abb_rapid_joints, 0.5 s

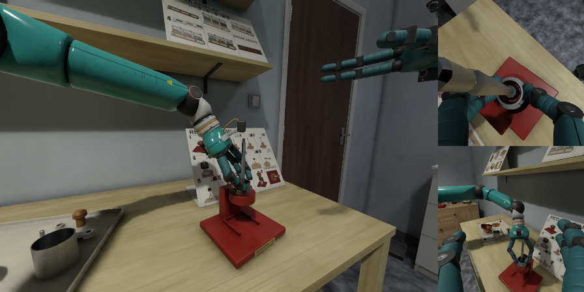R joints 48 45 9 91 121 -83 42, 488 -193 385, 11 99 -7, 99 -10 6, 126, tips 0 -75 146, 12 74 147, -12 74 147. L joints 96 40 -86 72 -57 54 -154, 554 -19 141, 1 -56 -83, -97 20 -15, 30, tips 0 24 145, 12 -20 145, -12 -26 147. Torso joints 480. Base. Camera 200 9 275, 99 9 -14, 9 -100 0
T_ROB_R: MoveAbsJ [48.1,45.1,9.0,90.5,121.3,-82.6,42.0], vmax, fine, tool0;
T_ROB_R: g_MoveTo 126.1;
T_ROB_R: Set_thumb [0.0,-74.9,145.6];
T_ROB_R: Set_index [11.5,73.6,146.7];
T_ROB_R: Set_middle [-11.5,73.6,146.7];
T_ROB_L: MoveAbsJ [96.2,40.2,-86.3,72.1,-56.8,53.7,-154.3], vmax, fine, tool0;
T_ROB_L: g_MoveTo 30.1;
T_ROB_L: Set_thumb [0.0,24.3,145.2];
T_ROB_L: Set_index [11.5,-20.3,145.4];
T_ROB_L: Set_middle [-11.5,-25.6,146.7];
Set_torso [480.0];
Set_base [0.0,0.0,0.0];

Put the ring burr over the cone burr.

T_ROB_L: MoveAbsJ [96.2,40.2,-86.3,72.2,-56.9,53.6,-154.3], vmax, fine, tool0;
T_ROB_L: g_MoveTo 40.0;
T_ROB_L: Set_thumb [0.0,29.4,145.2];
T_ROB_L: Set_index [11.5,-25.5,145.3];
T_ROB_L: Set_middle [-11.5,-29.6,146.9];
